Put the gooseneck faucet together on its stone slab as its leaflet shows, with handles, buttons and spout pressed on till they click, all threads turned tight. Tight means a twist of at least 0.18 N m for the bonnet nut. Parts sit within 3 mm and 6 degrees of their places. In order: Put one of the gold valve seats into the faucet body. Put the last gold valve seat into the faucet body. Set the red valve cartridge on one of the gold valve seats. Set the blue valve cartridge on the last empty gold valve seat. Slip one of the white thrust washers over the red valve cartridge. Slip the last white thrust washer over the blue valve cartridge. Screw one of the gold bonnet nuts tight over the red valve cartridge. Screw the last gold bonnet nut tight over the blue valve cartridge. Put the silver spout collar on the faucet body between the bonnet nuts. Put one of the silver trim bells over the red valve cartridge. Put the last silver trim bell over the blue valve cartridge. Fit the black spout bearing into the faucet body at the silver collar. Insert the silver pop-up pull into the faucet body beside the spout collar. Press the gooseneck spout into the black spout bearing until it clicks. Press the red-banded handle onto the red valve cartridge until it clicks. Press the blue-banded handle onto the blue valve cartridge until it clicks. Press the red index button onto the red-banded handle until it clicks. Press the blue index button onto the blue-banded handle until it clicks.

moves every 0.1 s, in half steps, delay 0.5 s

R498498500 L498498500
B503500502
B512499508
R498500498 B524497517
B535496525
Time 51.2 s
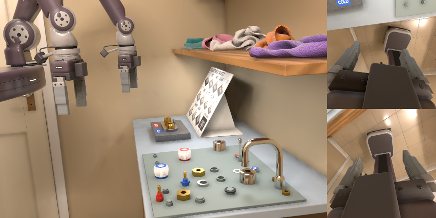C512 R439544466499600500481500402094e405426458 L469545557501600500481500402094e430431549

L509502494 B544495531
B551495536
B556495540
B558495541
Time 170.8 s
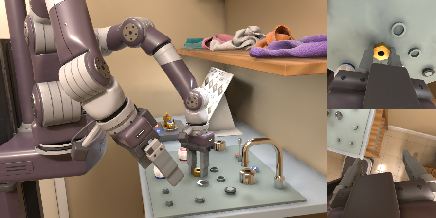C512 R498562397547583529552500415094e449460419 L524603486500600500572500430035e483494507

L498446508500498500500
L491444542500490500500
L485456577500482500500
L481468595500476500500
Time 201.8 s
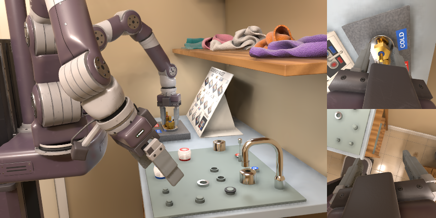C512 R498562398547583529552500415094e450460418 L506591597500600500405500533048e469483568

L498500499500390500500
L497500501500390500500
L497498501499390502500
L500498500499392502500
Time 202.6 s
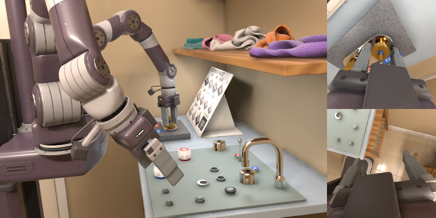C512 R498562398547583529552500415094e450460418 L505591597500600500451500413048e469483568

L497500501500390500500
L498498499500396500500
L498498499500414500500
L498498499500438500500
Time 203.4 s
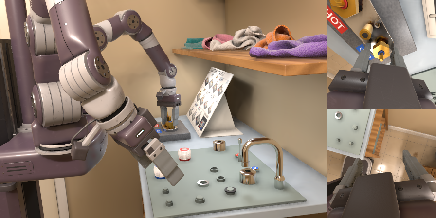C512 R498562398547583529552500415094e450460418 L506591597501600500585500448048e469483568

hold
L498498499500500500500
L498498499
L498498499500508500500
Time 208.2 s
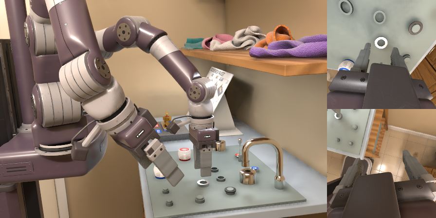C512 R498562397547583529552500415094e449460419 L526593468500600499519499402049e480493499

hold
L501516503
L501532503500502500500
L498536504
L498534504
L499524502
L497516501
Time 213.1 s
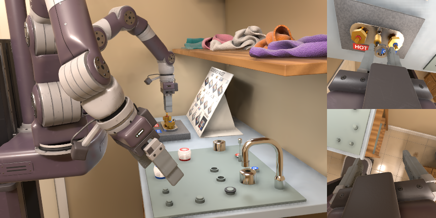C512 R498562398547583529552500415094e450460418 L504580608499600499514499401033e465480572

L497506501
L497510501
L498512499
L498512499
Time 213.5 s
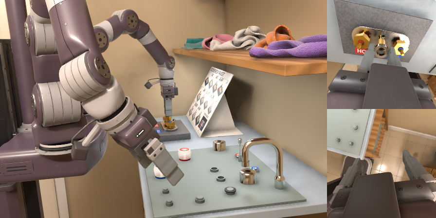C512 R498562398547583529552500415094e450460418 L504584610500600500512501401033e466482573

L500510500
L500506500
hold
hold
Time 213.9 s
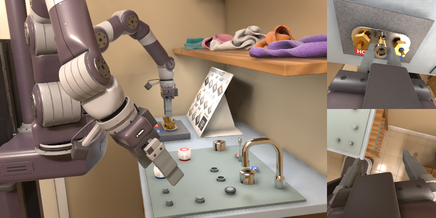C512 R498562398547583529552500415094e450460418 L504585610499600500512500401033e467483574

hold
hold
L498512499
L498528499
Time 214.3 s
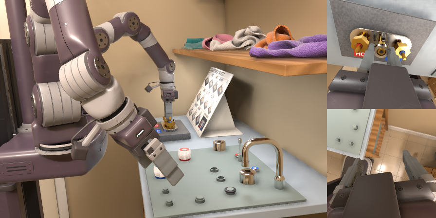C512 R498562398547583529552500415094e450460418 L504588610499600500512500401033e468484574

L498532499
L499526502
L498516499
L498504499
hold
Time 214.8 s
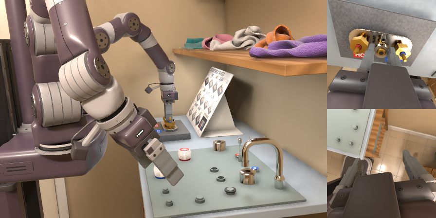C512 R498562398547583529552500415094e450460418 L504590610499600500512500401033e468485575

hold
L498498499500500500510
L498498499500500500504
hold
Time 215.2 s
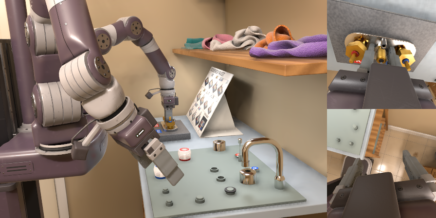C512 R498562398547583529552500415094e450460418 L504595610499600500512501401033e470488576

hold
L498482499
L498456499
L501436498504498497500
L504428497509492491500
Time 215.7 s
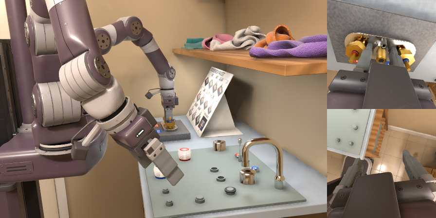C512 R498562398547583529552500415094e450460418 L504595610499600500512500401037e470488576

L515430483514490485500
L533440460519492478500
L548460439519494474529
L554484424515496474500
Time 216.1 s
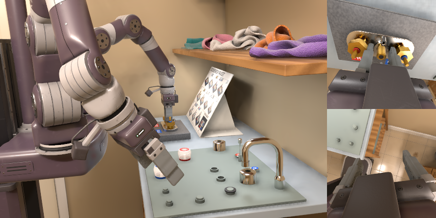C512 R498562398547583529552500415094e450460418 L504591610500600500512501401037e468485575

L555502418509500478500
L557514414502500481500
L558520412499500484500
L558522412496500485500
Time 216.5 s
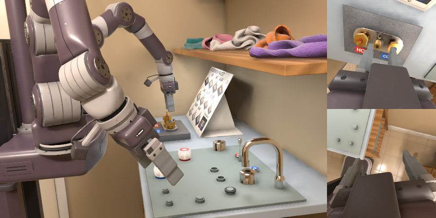C512 R498562398547583529552500415094e450460418 L508576606511599512518510402037e462475565

L559522411494500484500
L558522408494500484500
L557524410493498488500
L555524409490498493500
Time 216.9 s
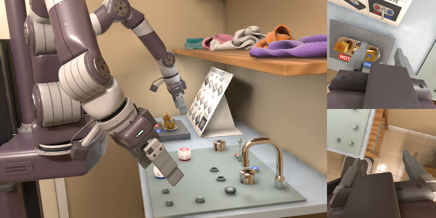C512 R498562398547583529552500415094e450460418 L522576586528594520522514403066e463473552

L553528410489496499500
L550532411488494506500
L540534426491494509500
L527534449493494510500
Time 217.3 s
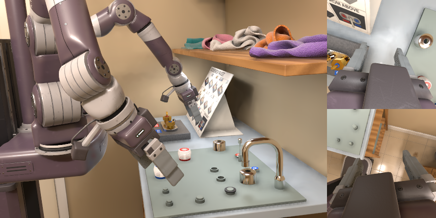C512 R498562398547583529552500415094e450460418 L534580569537591518524509403066e467476546

L515526469
L505512489
L498502499498500499500
hold
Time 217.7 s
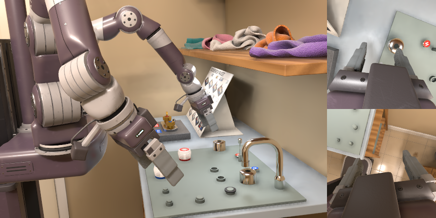C512 R498562397547583529552500415094e450460418 L546586549537592513528502404066e476483538

hold
L499524502
L498546504
L498544504
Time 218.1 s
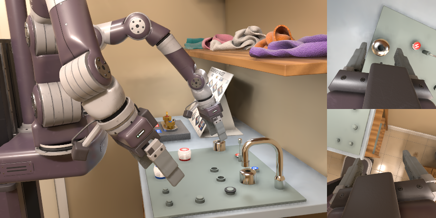C512 R498562397547583529552500415094e450460418 L550591542533594511530501405066e481488535

L497528501
L497512501
hold
L497500501
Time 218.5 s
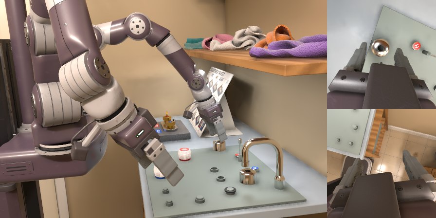C512 R498562397547583529552500415094e450460418 L550593542533594511530500405066e482490535

L497500501500500500469
hold
hold
hold
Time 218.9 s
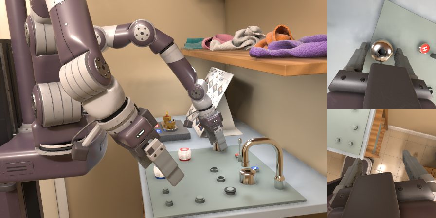C512 R498562397547583529552500415094e450460418 L550600542533594511530500405066e485494535

hold
hold
L499470502
L497444507
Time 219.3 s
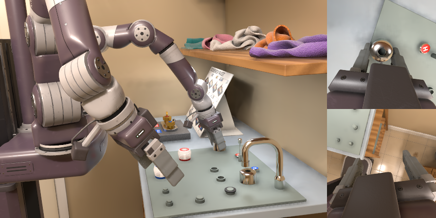C512 R498562397547583529552500415094e450460418 L550600542533594511530500405048e485495535

L478442536500492500500
L457454570500482500500
L449462587500478500500
L447472590499476502500
L447476592500474500500
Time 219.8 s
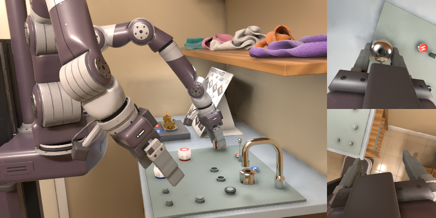C512 R498562397547583529552500415094e450460418 L550596542533594511530500405048e484493535

L447478592502474501500
L447478592502474501500
L447478592502474501500
L445478591502472501500
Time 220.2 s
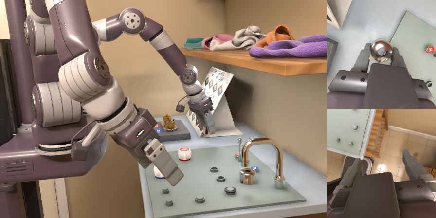C512 R498562397547583529552500415094e450460418 L541587557532594514542499409048e476484541

L447478592502472501500
L446478594502472501500
L447478592502472501500
L445478591502470501500
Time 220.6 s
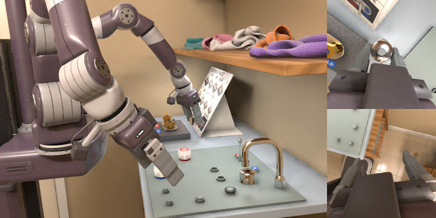C512 R498562397547583529552500415094e450460418 L530582576528594520559499419048e469479548

L445480591502472501500
L445484591502472501500
L449492587502474501500
L462506564502482501500
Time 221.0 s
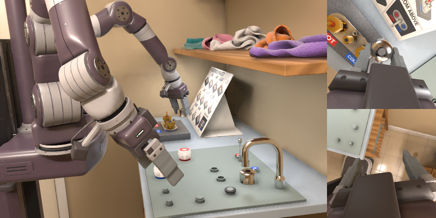C512 R498562398547583529552500415094e450460418 L518578596524594525574499433048e463476555

L477520538502488501500
L489516517
hold
hold
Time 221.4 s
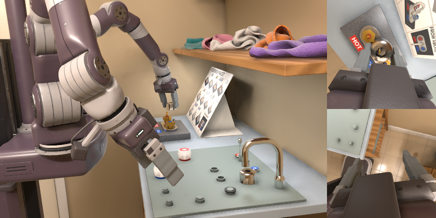C512 R498562398547583529552500415094e450460418 L505574617517594530587500451048e457476564

hold
L500500500
L500506500
Re500498500 L498520499e503518504
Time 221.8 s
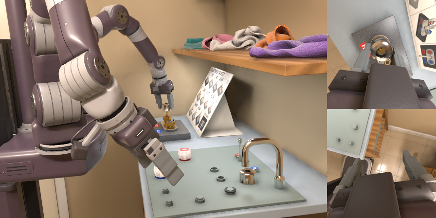C512 R498562398547583529552500415094e450460418 L502578623515594531590500456048e458478567

L497532501
L497532501
L498526499
L498524499
L500524500
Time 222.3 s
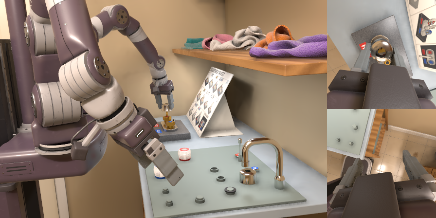C512 R498562398547583529552500415094e450460418 L502578622515594531590500456048e458478567

L498526499
L498524499
L498514499
hold
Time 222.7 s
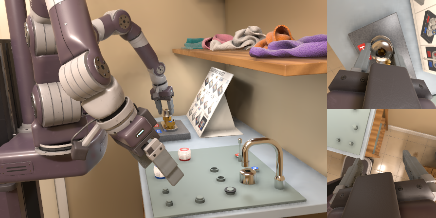C512 R498562398547583529552500415094e450460418 L502585623515594531590500456048e459482569

hold
hold
L500498500500500500510
L500498500500500500508
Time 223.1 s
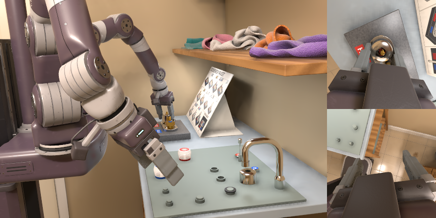C512 R498562398547583529552500415094e450460418 L502591623515594531590500456048e461486571

hold
hold
L498494499
L498470499
